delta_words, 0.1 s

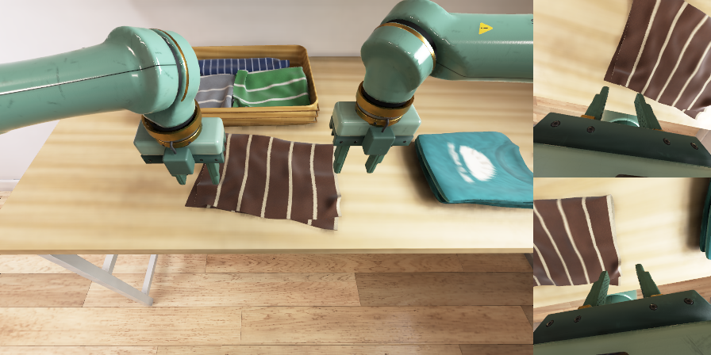R 154 360 285, 0 100 0, 100 0 0, 47. L -117 361 261, 0 100 8, 100 0 1, 46. Base. Head 0 54. Camera 1236, 0 81 58, 100 0 0

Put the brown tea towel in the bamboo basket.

R left 1 L left 1 tipaway 0 B518500501
